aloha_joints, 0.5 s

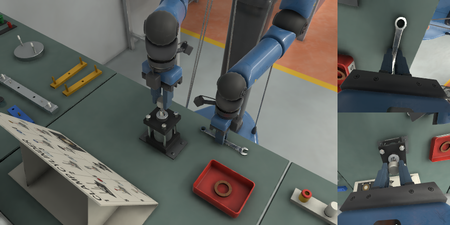R joints -29 29 79 -1 -107 29, 544 39 1035, 3 0 -100, 0 100 0, 27. L joints -5 0 89 0 -89 94, 432 188 863, 0 1 -100, -100 1 0, 13. Torso joints 827. Base. Camera 977 389 1599, -54 -41 -74, -59 80 -1
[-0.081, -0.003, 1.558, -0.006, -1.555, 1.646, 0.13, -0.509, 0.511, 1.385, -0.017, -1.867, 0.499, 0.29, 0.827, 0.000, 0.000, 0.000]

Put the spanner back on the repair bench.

[-0.081, -0.002, 1.557, -0.005, -1.554, 1.646, 0.54, -0.509, 0.505, 1.351, -0.017, -1.827, 0.500, 0.00, 0.827, 0.000, 0.000, 0.000]
